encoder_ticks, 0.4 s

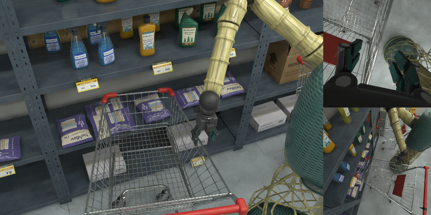R joints 123 6 51 120 108 47 145, 527 112 449, 1 0 -100, -77 -64 -1, 75. Torso joints 741. Camera 270 1186 1677, 29 -66 -69, -91 -41 1
3442,2120,2634,3410,3272,2582,3702,75,741

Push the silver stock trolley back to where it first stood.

3419,2103,2612,3404,3239,2559,3724,33,741
